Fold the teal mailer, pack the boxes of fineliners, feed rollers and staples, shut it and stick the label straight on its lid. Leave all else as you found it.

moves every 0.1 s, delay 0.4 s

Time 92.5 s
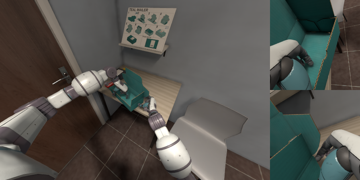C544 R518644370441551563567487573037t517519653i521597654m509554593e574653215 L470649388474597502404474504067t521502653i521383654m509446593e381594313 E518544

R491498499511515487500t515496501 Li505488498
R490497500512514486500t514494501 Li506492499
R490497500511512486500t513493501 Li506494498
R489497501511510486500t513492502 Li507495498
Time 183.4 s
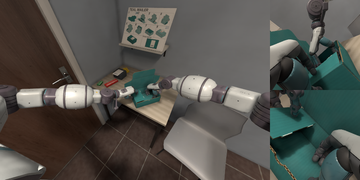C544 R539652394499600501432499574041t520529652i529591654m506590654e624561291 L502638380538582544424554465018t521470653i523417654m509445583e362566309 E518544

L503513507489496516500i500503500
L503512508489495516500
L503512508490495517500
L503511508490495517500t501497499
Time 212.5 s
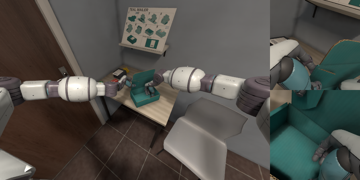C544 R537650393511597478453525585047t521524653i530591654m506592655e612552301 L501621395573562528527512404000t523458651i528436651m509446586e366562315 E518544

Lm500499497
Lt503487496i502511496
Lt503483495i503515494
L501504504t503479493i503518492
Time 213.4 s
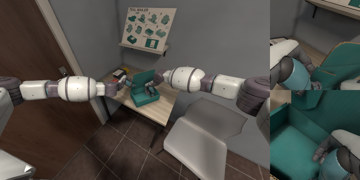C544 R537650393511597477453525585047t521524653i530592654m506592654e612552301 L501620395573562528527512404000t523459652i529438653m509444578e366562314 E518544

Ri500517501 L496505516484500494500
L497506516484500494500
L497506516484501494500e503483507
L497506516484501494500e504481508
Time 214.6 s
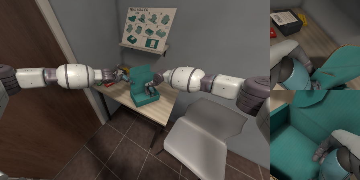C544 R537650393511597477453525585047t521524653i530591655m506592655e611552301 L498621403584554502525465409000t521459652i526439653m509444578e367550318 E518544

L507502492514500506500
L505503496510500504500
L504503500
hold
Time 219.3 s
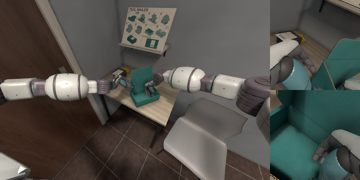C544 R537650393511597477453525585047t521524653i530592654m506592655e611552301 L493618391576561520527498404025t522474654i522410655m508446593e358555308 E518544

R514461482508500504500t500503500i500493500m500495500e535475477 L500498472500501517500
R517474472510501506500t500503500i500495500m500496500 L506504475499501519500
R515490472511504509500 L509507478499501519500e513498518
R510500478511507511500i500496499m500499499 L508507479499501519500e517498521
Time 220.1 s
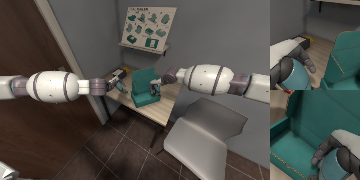C544 R544634382502600492454508588027t522534653i530581655m506581655e630543287 L484613372553582520525507403025t522474654i523410655m508446593e352548302 E518544

R500526501e496513501 L508508479499501519500
R500523500e496510502 L507507479500501518500
R499515499 L505505486500501512500
hold
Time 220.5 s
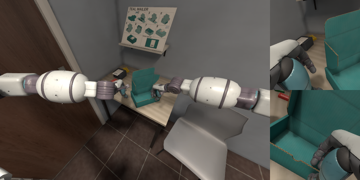C544 R544642378492600500460497592020t522538652i530578654m506579654e638552278 L486616364531593520521513403025t522474654i523410655m508446593e360549311 E518544

R500500500
hold
hold
hold
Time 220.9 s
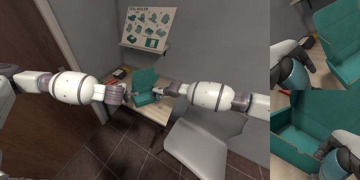C544 R544649378492600499460497592024t521536653i530580654m506581654e636556278 L487618357512597520517517403025t522474654i523410655m508446593e370551320 E518544

L500500499
L500499497
L500499497
hold
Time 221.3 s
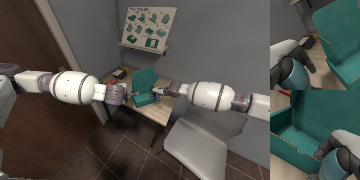C544 R545649378492600500460497592024t521536653i530580654m506581654e637556278 L487619357512597519517517403025t522474654i523410655m508446593e371551321 E518544

hold
R500497497500502500500t500501500
R499492494501504500500t500505500i500496500m500497500
R499490493501504500500t500506500m500496500
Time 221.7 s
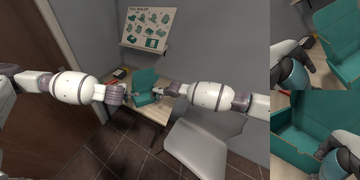C544 R545649378492600499460497592024t521536653i530580654m506581654e637556278 L487618356512597519517517403025t522474654i523410655m508446593e371551321 E518544

R500492494501503500500i500495500
Rt500505500i500495500m500496500 L500500500
R500499499t500504500i500495500m500496500
Rt500504500i500495500m500496500
Rt500504500i500495500m500496500
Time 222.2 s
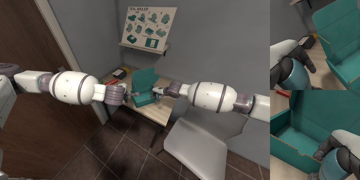C544 R544647376492600501464496593018t521539653i530577655m506579654e638557276 L487618356512597519517517403025t522474654i523410655m508446593e371551321 E518544

Rt500504500i500495500m500496500
Rt500505500i500494500m500496500
Rt500505500i500499500m500496501
Rt500500499m500496500
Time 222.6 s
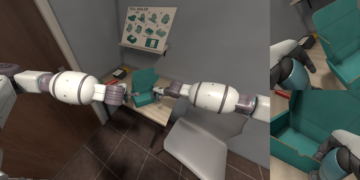C544 R545645375492600501465496594008t522544653i530572655m506574654e639557275 L487618356512597519517517403025t522474654i523410655m508446593e371551321 E518544

Rt500499499m500498500
Rt500510497i500491497m500498498
Rt501519495i499487496m500497498
Rt502525492i499484494m500494497
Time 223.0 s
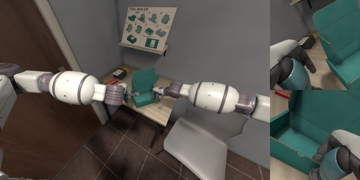C544 R545645376492600501465496594001t522548654i530568656m506569655e639557276 L487618356512597519517517403025t522474654i523410655m508446593e371551321 E518544

hold
hold
R495501497500506500500t503522492 L492500510500506500500e486491489
R490501493499512500500 L484500520500513500500
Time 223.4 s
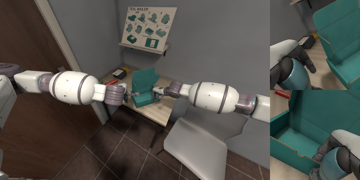C544 R545645375492600501465496594000t521549653i530567655m506568654e639557276 L487618356512597519517517403025t522474654i523410655m508446593e371551321 E518544

R486501491500516500500 L478499526500516500500
R485501491500516499500e493515503 L479499525500517500500
R485501492500516500500e491513506 L482499527500517499500
R486501493500516500500 L484499528500517499500
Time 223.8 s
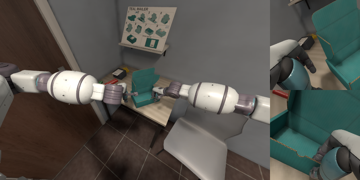C544 R543645374492600501472496596000t521550654i530567655m505569655e638559275 L484618360512598518509517402025t522474654i523410655m508446593e366548317 E518544

R486501494500516500500m501492496 L485500529500517499500
R485501494500516499500 L486499529500517499500
R484501495500516499500 L487499530500517499500
R484501495500516500500e481511513 L488499530501517499500e495491494
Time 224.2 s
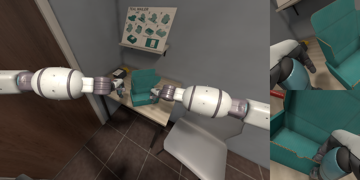C544 R538645371492600503492496600000t521550654i530567655m505569655e637563276 L479618369516598515489517402025t522474654i523410655m508446593e358545308 E518544

R484501496500516500500e480510514 L490499530501517499500
R483501496500516500500e478511515 L492498530501517499500
R483501497500516499500e476513516 L494499530500517499500
R484501497500515499500e477511515 L495498529500515499500
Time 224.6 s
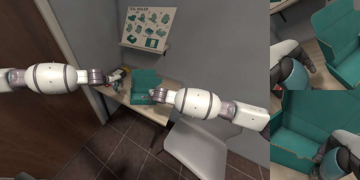C544 R532645369493600505514496599000t521550654i530566655m506570655e631569280 L473618380518598510466516407025t522474654i523410655m508446593e352542302 E518544

R489500498500509499500 L497498520500510499500
R495500499500504500500
hold
L501499499
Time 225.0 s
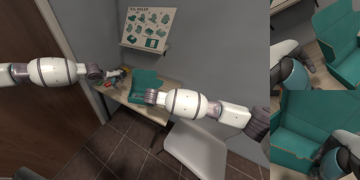C544 R526646368494600506536496593000t521550654i530566655m506570655e623574285 L471619392521598506445517418025t522474654i523410655m508446593e353539303 E518544

hold
hold
Rt502511496i500493497m500495498
Rt500501500i500499500m500500501
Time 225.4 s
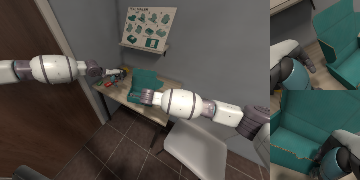C544 R524646367495600507541496591000t521550654i530566655m506570655e619576288 L470618395522597504440517422025t522474654i523410655m508446593e355538305 E518544

Rt500499500i500501500m500501500
hold
Rt500500499i500501499m500501499
Rt500499500i500501500m500501500
Rt500495500i500505500m500505500
Rt501490500i500508500m500508500
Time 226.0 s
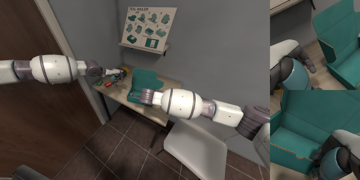C544 R524645367495600507541496591001t521548654i530568655m506571655e619576288 L470618395522597504440517422025t522474654i523410655m508446593e355538305 E518544

Rt501489499i500510499m500510499
Ri500508500m500508500
Rm500503500
Rt500498500
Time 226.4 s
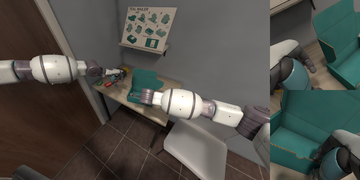C544 R524646367495600507541496591005t520546654i530570655m506573655e619576288 L470618395522597504440517422025t522474654i523410655m508446593e355538305 E518544

Rm500498500
hold
hold
R500486500i500501500 L493504509500492498500t500504500i499497500
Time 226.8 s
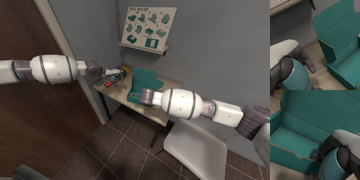C544 R524646367495600507541496591025t521536653i530580655m506583655e619576288 L470618395522597504440517422025t522474654i523410655m508446593e355538305 E518544

R500472500 L486509518499485495500t500507500i499493500
R503461500500499500500e508479502 L481512522498481493500t500510500i499490500
R508463497500497500500e514477498 L481511523498481493500t500511500i499489500
R524465494503493500500e531477482 L481511523498481493500t500511500i500490500
R539472489505488501500e546480464 L482511522498481493500
